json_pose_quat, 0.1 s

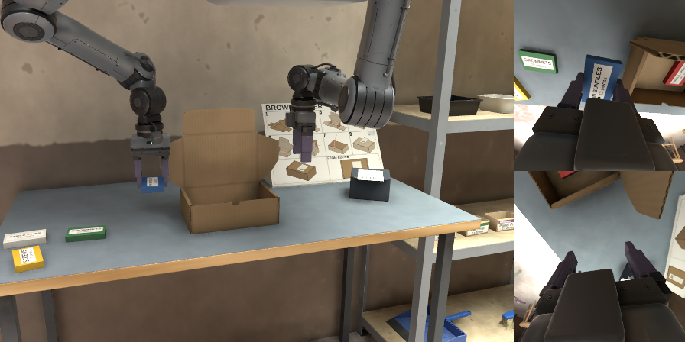R 394 -208 172, 0 0 -100, 98 -18 0, 91. L 405 204 124, 0 0 -100, -10 -100 0, 54. Base. Camera -779 305 467, 92 -30 -26, -31 -95 0
{"right": {"position": [0.394, -0.208, 0.172], "rotation": [0.001, -0.768, -0.640, 0.001], "gripper": 0.091}, "left": {"position": [0.405, 0.204, 0.124], "rotation": [0.001, -0.999, 0.048, -0.002], "gripper": 0.054}, "base": [0.000, 0.000, 0.000]}

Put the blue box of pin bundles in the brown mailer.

{"left": {"position": [0.403, 0.156, 0.124], "rotation": [0.001, -1.000, 0.013, -0.002], "gripper": 0.045}}
